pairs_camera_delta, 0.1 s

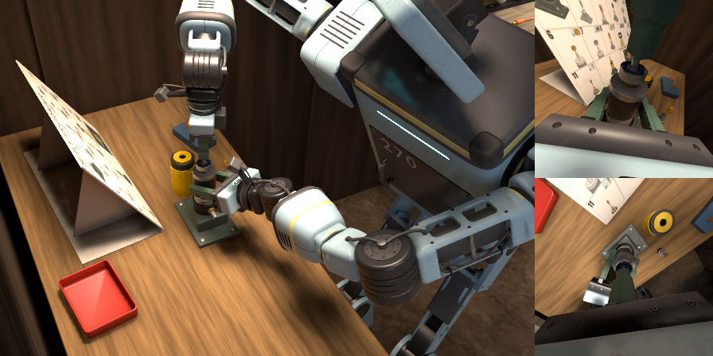R -133 -52 1330, -6 73 68, 0 -68 73, 0. L -139 10 1390, -78 -17 60, 59 -52 62, 49. Base. Camera 1078, 4 -73 -68

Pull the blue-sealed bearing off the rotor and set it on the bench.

R: position x=-1 y=+7 z=+8 rotation rx=+0.1 ry=+0.2 rz=-0.2 grip=+1 | L: position x=+0 y=-12 z=-10 rotation rx=+0.3 ry=-0.3 rz=+0.6 grip=-10 | base forward=+0 left=+0 turn_left=+0.0
